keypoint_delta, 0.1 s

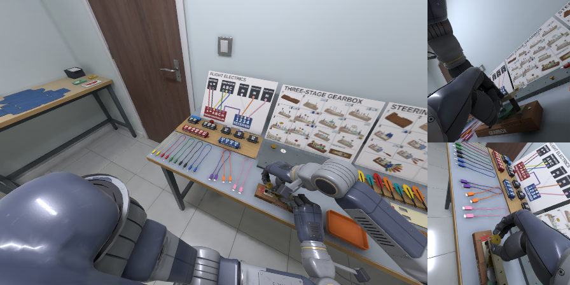R 212 491 270, 0 100 -1, -40 1 92, 18, tips 14 31 124, 23 63 125, 6 63 125, -10 42 56, -22 42 51. L 305 504 217, 10 54 84, -6 84 -53, 0, tips 21 -44 80, 17 -51 125, 6 -43 74, -10 -40 66, -22 -38 60. Base. Camera 573, 0 70 71, 100 0 0

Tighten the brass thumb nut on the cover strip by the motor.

R500501501485499511516499487t502511497i500496499m500496499r500500500l500500500 L500505501498501500499501500t501499501i500504498m500500501r500500500l500500501 B500500500
